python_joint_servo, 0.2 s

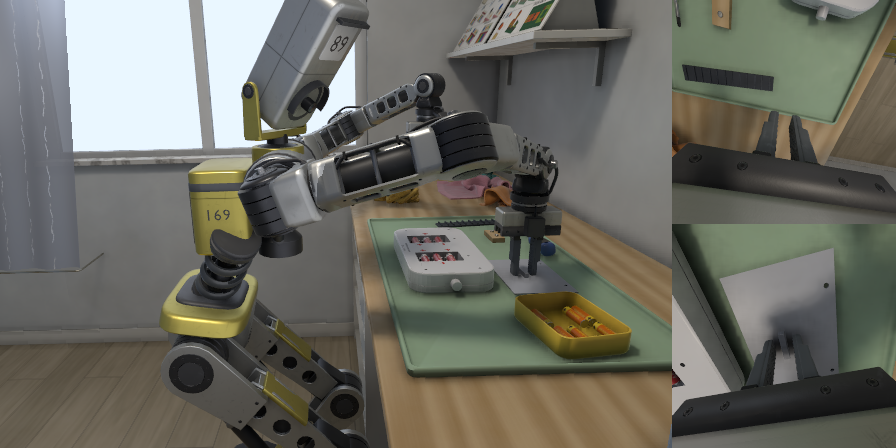R joints 109 16 -116 75 114 -77 -38, 515 -79 25, 0 0 -100, 100 -1 0, 24. L joints 109 63 -82 103 105 -112 -47, 400 308 164, 0 0 -100, -100 1 0, 16. Torso joints 232. Base. Camera 136 -999 383, 1 96 -27, 100 -2 -2
right.servo_j([1.910, 0.284, -2.024, 1.311, 1.991, -1.336, -0.659])
right.gripper.move(0.024)
left.servo_j([1.909, 1.092, -1.434, 1.791, 1.834, -1.956, -0.819])
left.gripper.move(0.016)
torso.move(0.232)
base.move(0.000, 0.000, 0.000)

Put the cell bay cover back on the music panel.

right.servo_j([1.910, 0.285, -2.023, 1.310, 1.990, -1.337, -0.661])
right.gripper.move(0.000)
